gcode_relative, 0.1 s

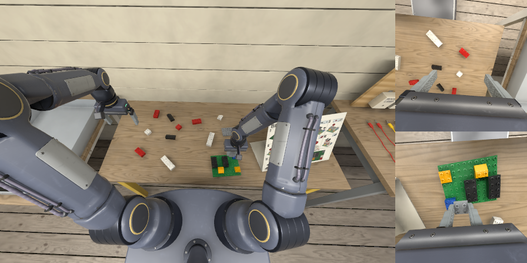R 401 -180 77, 0 1 -100, -2 100 1, 31. L 437 344 307, 0 0 -100, 0 100 0, 110. Base. Camera 44 2 835, 55 1 -83, 2 -100 0

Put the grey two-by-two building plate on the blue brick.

T1 G91 G1 X1.5 Y-5.8 Z-7.2 A0.1 B-0.1 C0.7 S0.2
